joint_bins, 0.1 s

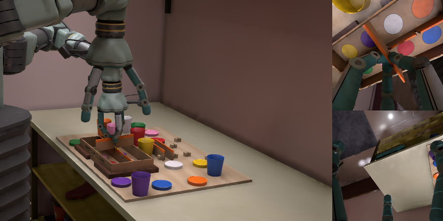R joints 113 4 -87 84 -108 119 131, 449 57 311, 0 0 -100, 0 100 0, 142, tips 0 -82 147, 71 41 147, -71 41 147. L joints 84 114 -96 132 -127 92 -45, 205 517 82, 6 4 -100, 80 -60 2, 0, tips 0 9 146, 6 -4 145, -5 -4 146. Torso joints 360. Base. Camera 1019 -914 598, -40 88 -25, 90 42 6

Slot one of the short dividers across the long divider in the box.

128 128 128 128 128 128 128 255 128 128 128 128 128 128 128 128 128 128 128 126 125 131 126 125 29 128 128 128 128 128 128 128 128 128 128 128 128 128
